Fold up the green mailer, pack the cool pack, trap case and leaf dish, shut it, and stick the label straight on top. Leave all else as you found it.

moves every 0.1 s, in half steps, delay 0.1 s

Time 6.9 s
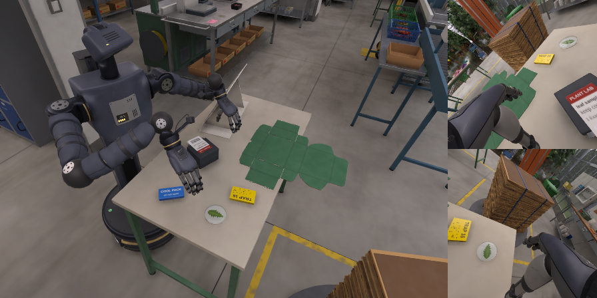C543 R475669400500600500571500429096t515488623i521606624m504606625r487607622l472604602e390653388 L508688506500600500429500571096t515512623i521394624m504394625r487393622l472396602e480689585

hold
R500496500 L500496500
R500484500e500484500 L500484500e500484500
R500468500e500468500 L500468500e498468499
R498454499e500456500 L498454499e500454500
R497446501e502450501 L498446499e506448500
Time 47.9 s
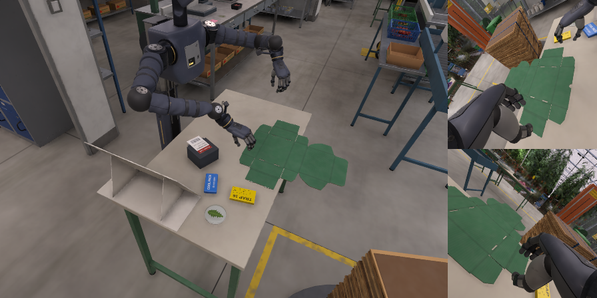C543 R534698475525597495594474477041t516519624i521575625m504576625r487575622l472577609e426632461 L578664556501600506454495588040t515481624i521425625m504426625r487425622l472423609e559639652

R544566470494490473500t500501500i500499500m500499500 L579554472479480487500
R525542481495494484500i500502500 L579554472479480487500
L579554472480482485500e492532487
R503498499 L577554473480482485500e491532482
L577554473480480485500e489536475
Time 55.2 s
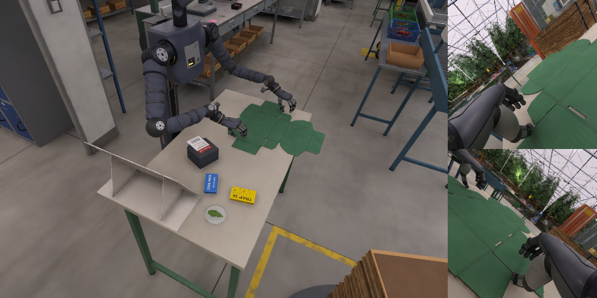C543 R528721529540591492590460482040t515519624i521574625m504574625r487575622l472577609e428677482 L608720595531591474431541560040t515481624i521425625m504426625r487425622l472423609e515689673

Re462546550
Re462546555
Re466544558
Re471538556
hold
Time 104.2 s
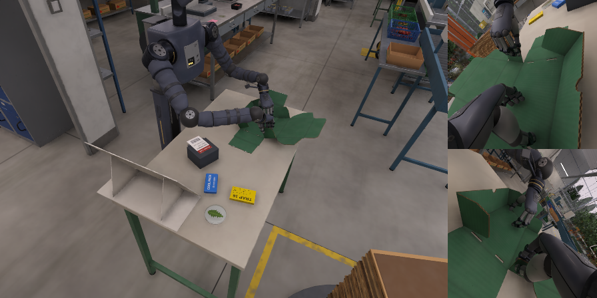C543 R562712531525597504541486590001t515537625i521552626m504552626r487552621l472554609e467667490 L567723580501600499471501596070t514496624i522413626m504410625r488409622l472408608e516691666

Rt503527487i499486493m501493496r500497499
Rr500496498l501498499
Rm500492496l501497499
R502502501501502503500
R495504509496506505500m500493497
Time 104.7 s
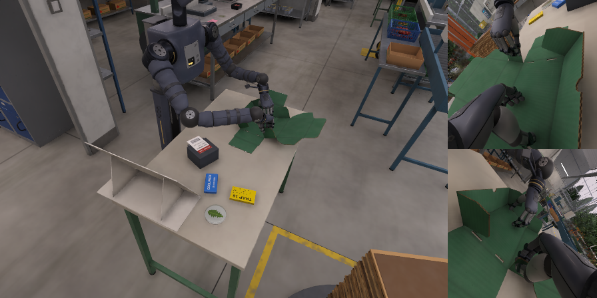C543 R563713530525597504540486590000t516539624i523551625m504551625r487551621l472550610e467667490 L567723580501600499471501596070t514496624i522413626m504410625r488409622l472408608e516691666

R483510520489512507500t503526488
R475518525487516508500e488496485
R473526525487516508500
R475532523491514508500
R477538519496514507500
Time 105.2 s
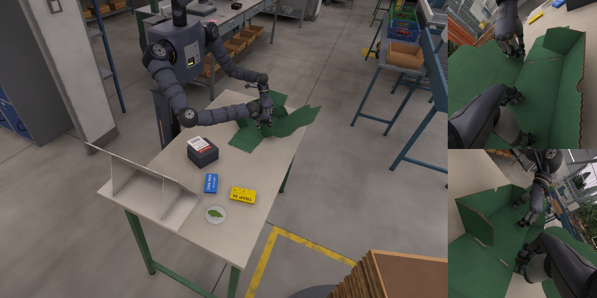C543 R558714534521597492549496587000t513538624i523550625m504551625r487551621l472550610e466666488 L567723580501600499471501596070t514497624i522412626m504410625r488409622l472408608e516691666

R481540513498510506500
R487538506t507527488m501494497
R490538503501504504500
R496536501
R496530499i496486493l499498499
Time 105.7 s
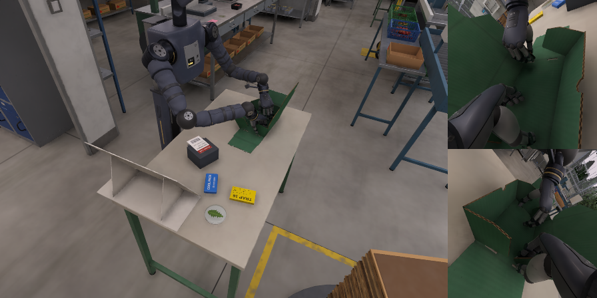C543 R554721538519597488555500584000t514539624i523551625m504551625r487551621l473550610e463669489 L567723580501600499471501596070t514497624i522412626m504410625r488409622l472408608e516691666

hold
hold
Rt507526488i503487494
hold
L501494503t501502501i499496500m500498501r500498500l500498499
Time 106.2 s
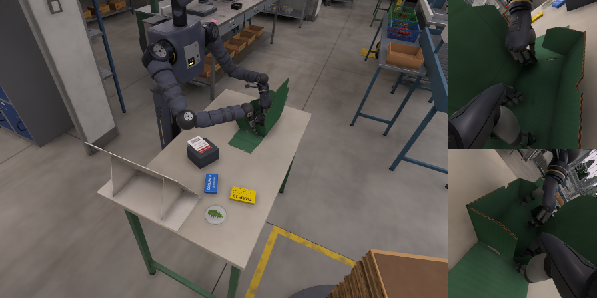C543 R554723539519597488555500584000t514539624i519552625m504551625r487550621l472549609e463670489 L567723580501600499471501596070t514496624i522412626m504410625r488409622l472408608e516691666

Rt507526488i501486494l498499500 L501456503t501508501i499489500m500491501r500492500l500493497
L503414499t501514499i500488500m500486500r500487500l500489495
L502392501t501513498i500488499m500487500r500490500
L506394515497492501500i500493498m500493499r500492499l500494497
L516404535495480503500l500497498e519480513
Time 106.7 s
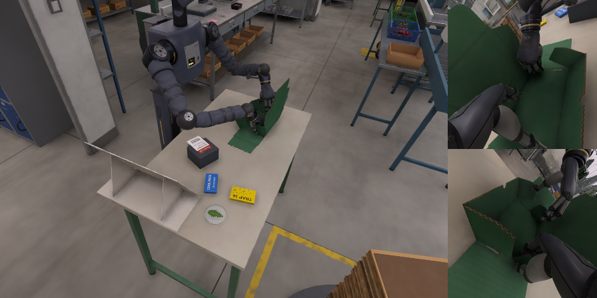C543 R554722538519598489555499583000t516539624i523552625m504551625r487550621l472549609e463670489 L567702582500600499469501595096t515511623i521397625m504394626r487395622l472397603e524686667

L522422554493472502500e502486524
Rt504526488i496485493l500499500 L527440564491468501500
L528450568490464503500
L529454569489462502500
Ri503487494l502499499 L532466574489464502500
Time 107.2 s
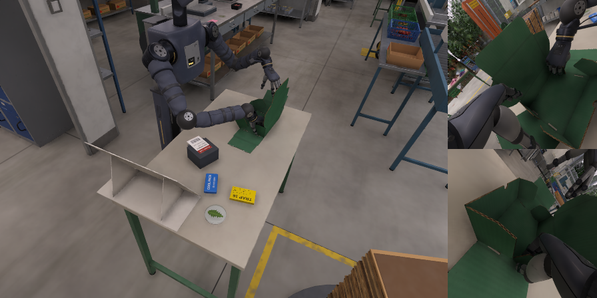C543 R554723539518598489555500583000t515539623i517551625m504551625r487550621l471549610e463670489 L573686596500600491444507583096t515512623i521398625m504394625r487393621l472396602e523684674

L535482584486468504500
L536510588482476502500e441512537
L533540589480486504500e427522528
Rt504525488i500486494l499499500 L532562587480492504500e428522520
L533568583482494504500e439518511
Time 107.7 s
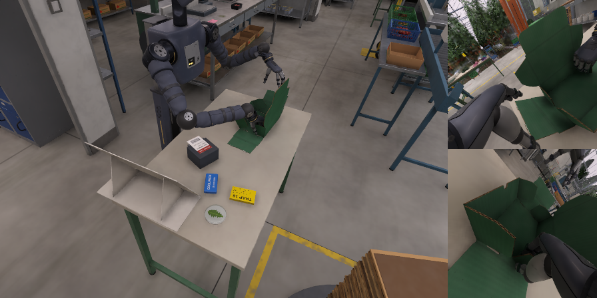C543 R554723538518598489555499583000t516539624i520552625m504551625r487550621l472549609e463670489 L582688619500597475427517566096t515512623i521398625m504394625r487393621l472396602e510685684

L531580570486496504500
L526590553492498504500
L508578513497500503500
L485554470
L464520444501500496500
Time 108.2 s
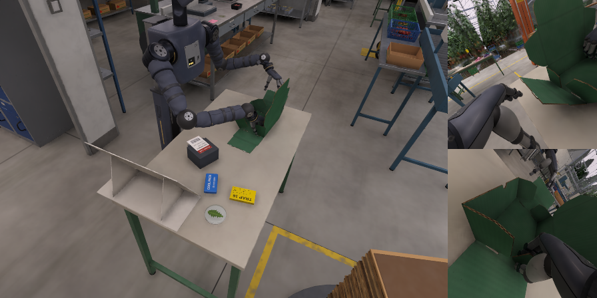C543 R555722538518598488555499583000t517539624i523552625m504551625r487550621l472548609e463670489 L587708630497594465425521563096t515512623i521398625m504394625r487393621l472396602e499689684

Rt501525488l501499500 L453486438503498492500
L451464439502498488500
L450456441503498486500e468518481
L446458442503496484500i500495498
L441464444502496482500
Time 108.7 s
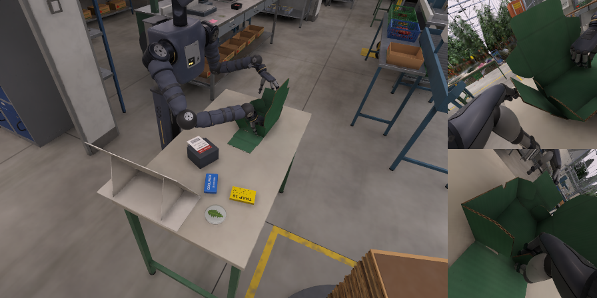C543 R554722538518598488555499583000t517539624i523551625m504551625r487550621l473548609e463670489 L575702615507594468426527562096t515512623i521398625m504394625r487393621l472396602e491694680

L438480454500494475500i501494498
L433500462498492468500i501494498
L432516464495492465500i501495498
Ri496485493l501499499 L437524462491492465500l500501501e363484479
L460526463487492470500e405476500
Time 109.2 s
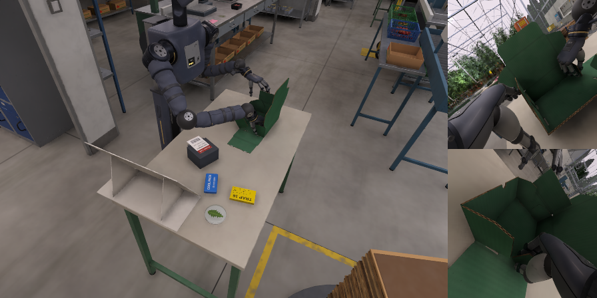C543 R554722538518598488555499583000t517539624i523551625m504551625r487550621l473548609e463670489 L558700604534588467432547556096t515513623i521392623m504394625r487393621l472396602e466697672

L488526466485496476500l500499500e459482514
L517520468i502498499e515502507
L539508467502502501500e558520492
R499516497501500503500 L552500465509502511500e582530477
L554498465512504515500i503497499
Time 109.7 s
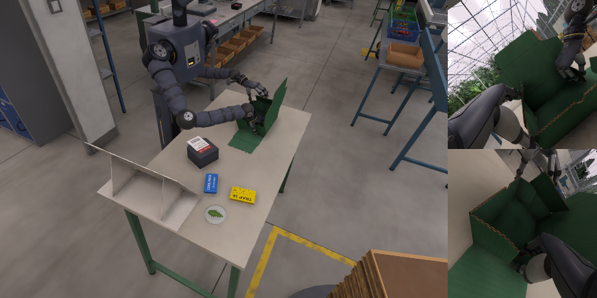C543 R554722538518598489555499583000t517538624i524550625m504550624r488549620l473548609e463670489 L561704594545582464437558551096t515513623i520395624m504394625r487393621l472396603e463697670

L538496475509504511500t500498501
hold
L505500497501500503500
Lt501496501
hold
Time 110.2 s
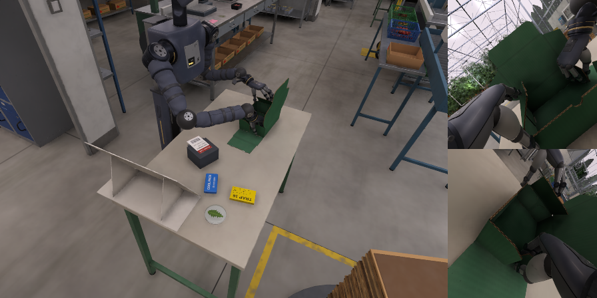C543 R554722538518598489555499583000t517538624i524550625m504550624r488549620l473547609e463670489 L565703591540585466435553554096t515514622i522394624m504394625r487393621l472396603e471700667

Rt500526488i496485492m500496498r501498500
Lt501496502i501498499
Ri498486493l501500500 L504504493505502504500
Ri502488496 L505512480512508515500
Ri501488495l499500500 L506520470519510523500
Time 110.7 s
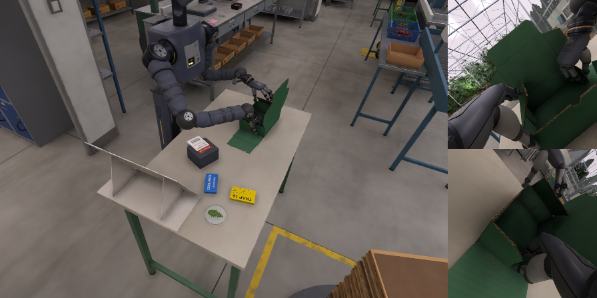C543 R554723538518598489555499583000t515539623i521552625m504550625r488549621l474547609e463670489 L565704591538586467434550556096t515512623i521394624m504394625r487393621l472396603e471700667

Ri498485494 L509526473525510527500
L508524484526510528500
L507516498526520524500t501499500
R496518499i497484492 L505508510521530518500
L504504518516538514500i500497499
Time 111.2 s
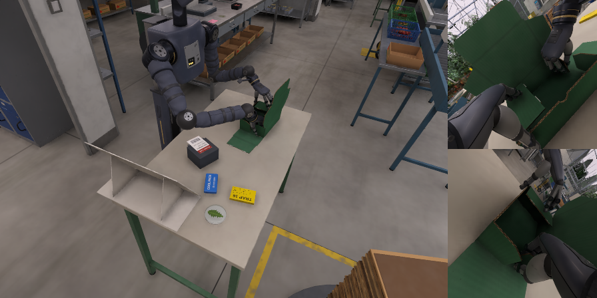C543 R554722538518598489555499583000t517539623i523551625m504550625r488548621l472547609e463670489 L565708587516597483436523573096t517512623i522396625m503393625r487393621l472396603e489701663

L505502523513542513500t499499500i499498499m501502501e566470537
Rt501526489i499486494r500498499 L507502523511544510500t499501499e561470533
L506502519509540505500t499502500i499500500m501504502
L504502512505524504500m501506502
R498516499
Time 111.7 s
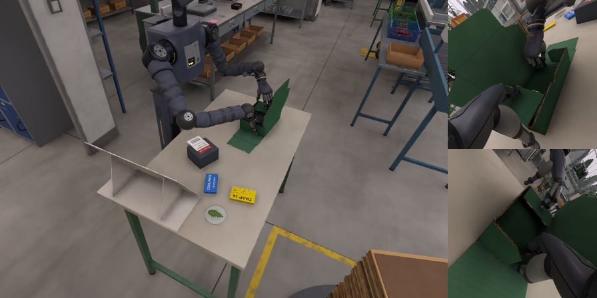C543 R554722538518598489555499583000t516539624i521551625m504550625r488548621l472547609e463670489 L565708592505599489465512593096t515512623i521393624m504390625r487393621l472396603e506693673

Lm501507501
Lm501508501
Rt500517494i499490496m500497499 L503504499502502501500t500491501i500505501m500510500r500506500l500504502
Rt500504499i500498499m500499500r500499500 L510504497504512501500m500507500
Rt500499500i500501500m500501500r500501500l500501500 L516502495504522501500t500492501i500507501m499506501r500506500l500505502
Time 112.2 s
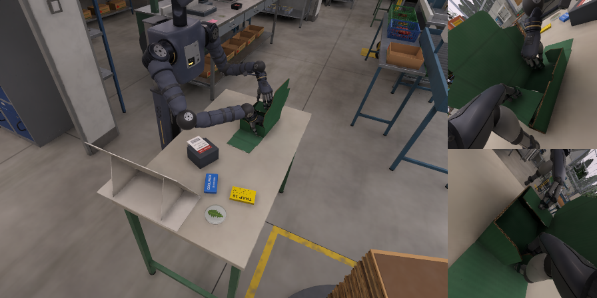C543 R554722538518598489555499583000t515538624i521551625m504550625r488548621l472547609e463670489 L565708592504599490468511594096t515507624i521397625m504394625r488396621l473400604e507692673

Rt500498500i500503500m500503500r500503500l500503500 L519502494504526501500t500494500i500506500m500507501r500506500l500505502
R497516497t500498499i500505500m500504499r500504500l499504500 L520502492504526501500t500494500i500505500m500506500r500506500l499505502
Rt500497499i500509501m500508500r500508500l499507500 L520504490504526501500t500495500i500505500m500505500r500506500l499506502
Rt500487500i500519501m500515501r500516501l499517501 L520504492504528501500t500494500i500505500m499506500r500506500l499505501
Rt500476500i500525501m500520501r500518501l499522501 L515502492506528502500t500494500i500505500m499506501r500506500l499502500
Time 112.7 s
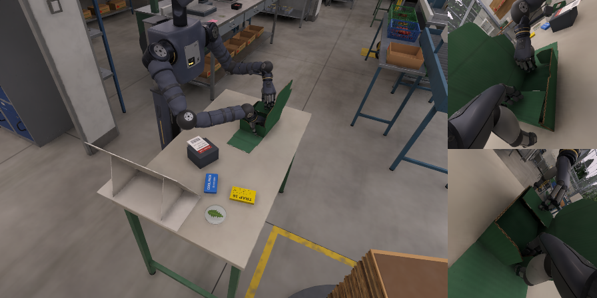C543 R554723538518598489555499583006t515534623i520553623m504557624r488555621l472554609e463670489 L570708591501600492492509599077t515497624i521406625m505404625r488406621l473414610e517689671

Rt500473500i501531500m500516500l500520501 L513502494506526500500t500495500i500505500m499506501r500506500l499499499
Rt501476499i501528499r500511500 L511504493506526500500t500495500i500505500m500506500r500506500l499497498
Rt501484499i501522499m500504500r500508500l502507499 L506504494506526500500t500495500i500505500m500505500r500506500l499497498
R499510497t501495500i501508501m500501500 L504504493506526500500i500505500m500505500r500506500l499497498
R499508497t502516501i500489502m500497500 L504504493507526498500t500496500i500505500m500505501r500505500l499492498
